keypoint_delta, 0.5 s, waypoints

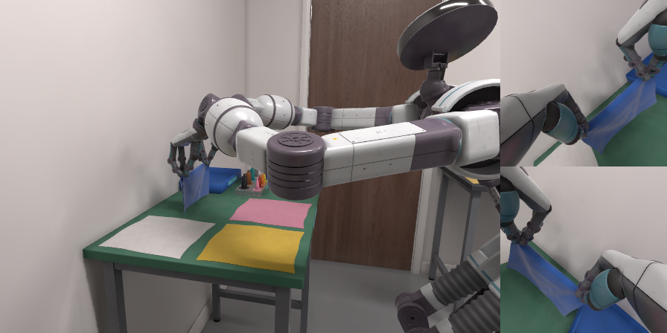R -173 259 1308, -8 100 2, -99 -8 7, 0, tips 18 56 152, 32 58 153, 6 70 154. L -223 258 1111, -8 100 2, 91 8 -41, 0, tips 18 -53 153, 26 -64 155, 6 -67 153. Base. Camera 413, 0 21 98, 100 0 0

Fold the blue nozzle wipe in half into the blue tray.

R504461498483498506483496505t507519492i497487494m501494498 L505462500486499502478495505t507477491i503519492m500505497 B500500500
